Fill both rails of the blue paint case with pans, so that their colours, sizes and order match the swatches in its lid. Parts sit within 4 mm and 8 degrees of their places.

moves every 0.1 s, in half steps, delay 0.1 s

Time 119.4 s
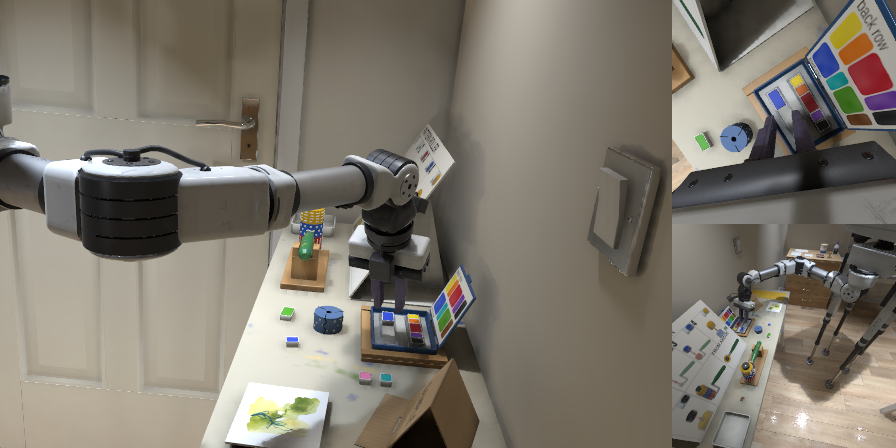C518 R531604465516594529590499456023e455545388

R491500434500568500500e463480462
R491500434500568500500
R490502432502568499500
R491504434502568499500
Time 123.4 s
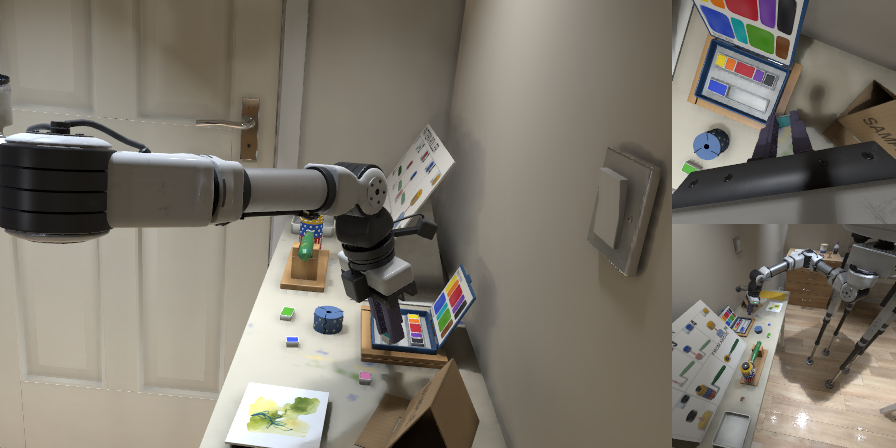C518 R530605446531594517557496418018e444538377

R505500557497432497500
R505502557497434497500
R505504557497434497500
R506506554498436494500
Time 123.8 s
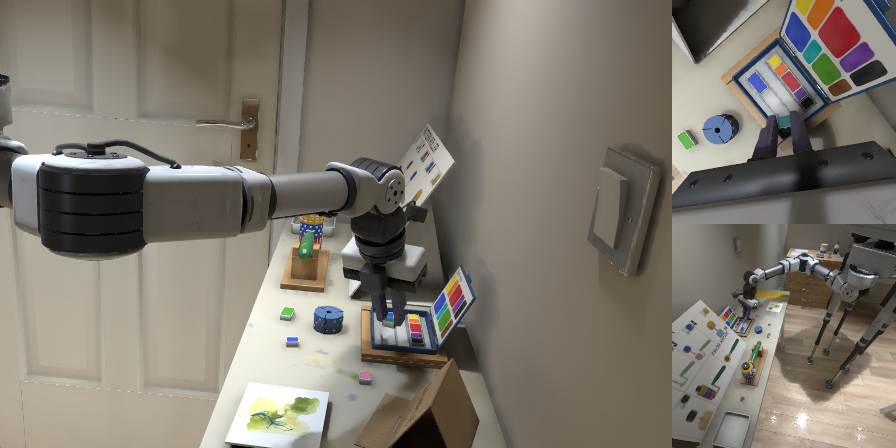C518 R531605458521594528589493456018e450543382

R505508548498444494500
R503512532499460496500
R501514518499474498500
R500510508
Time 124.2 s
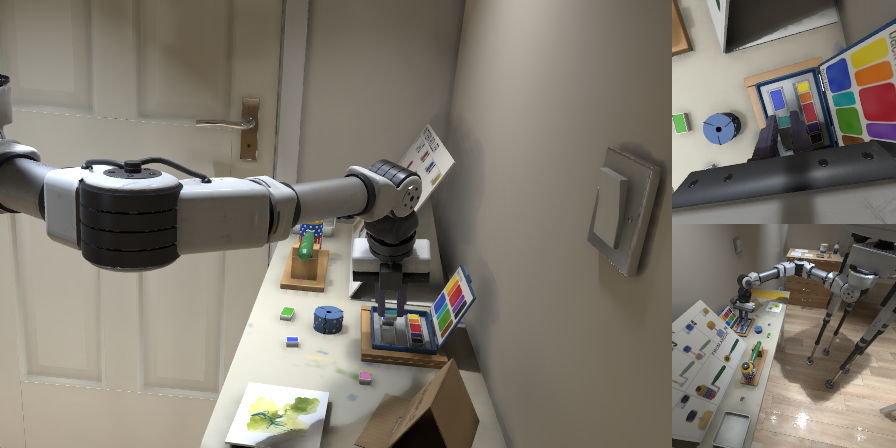C518 R532607467513593533599490491018e456548389

hold
R500500500500500500500
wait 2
R501508502
R501516502500498500500
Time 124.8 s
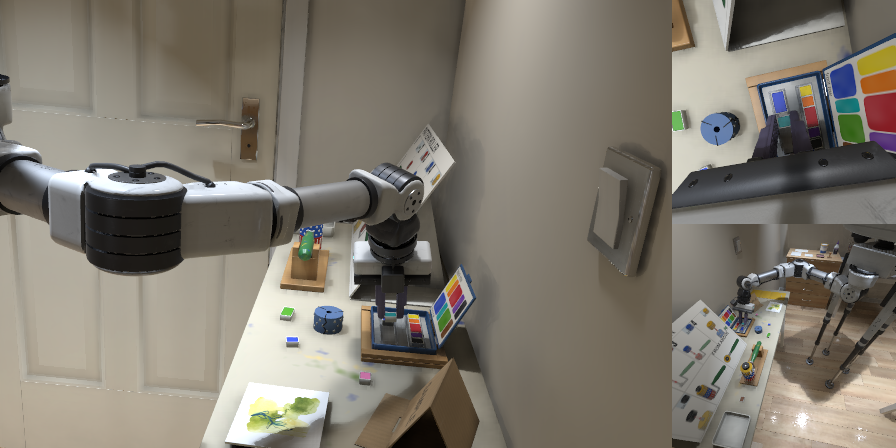C518 R532608468512593534599489494018e457549390

R500516500
R500510500
R496504501
R494504502
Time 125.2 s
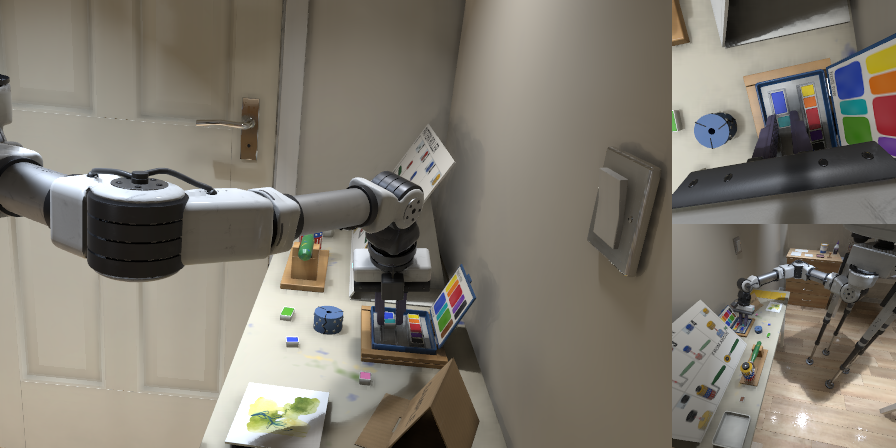C518 R532611468512593534599490495018e457551390

R496504501499500504500
R501504504500500508500
R503504503501500512500
R504502501501500512500
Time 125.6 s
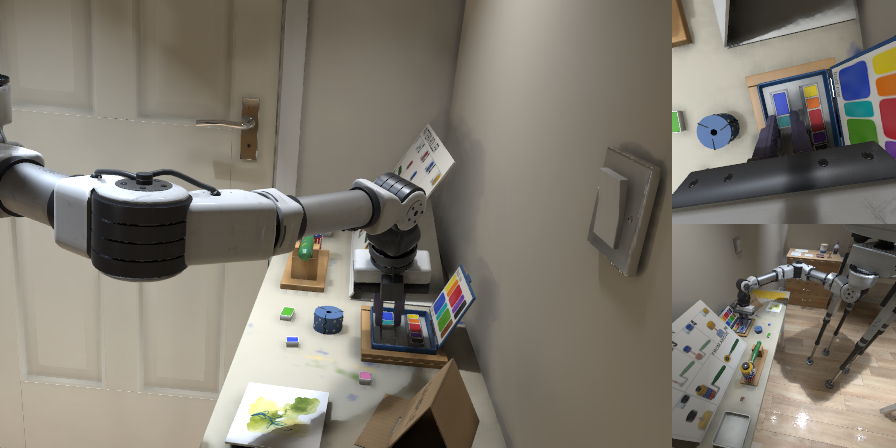C518 R532612469508594534600494495018e458551391

R502502501
hold
R501502502500500500500
hold
R501500502500500500515
